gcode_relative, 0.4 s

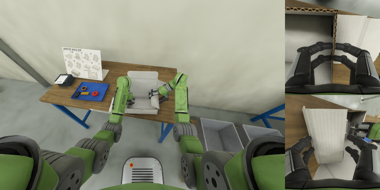R 554 -94 113, 2 57 -82, 3 82 57, 90, tips 18 -62 146, 18 45 147, -18 44 147, -18 -63 147. L 559 120 35, 0 0 -100, 3 100 0, 0, tips 18 9 129, 18 -5 129, -18 -7 130, -18 7 130. Base. Head 0 52. Camera 109 -1 728, 61 0 -79, 0 -100 0

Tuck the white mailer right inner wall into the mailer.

T1 G91 G1 X0.7 Y-2.4 Z6.7 A4.0 B0.0 C0.0 S88.9
T1 M100 (thumb) 0.0 1.3 -0.2
T1 M100 (ring) 0.0 1.0 0.0
T2 G91 G1 X0.0 Y0.3 Z0.0
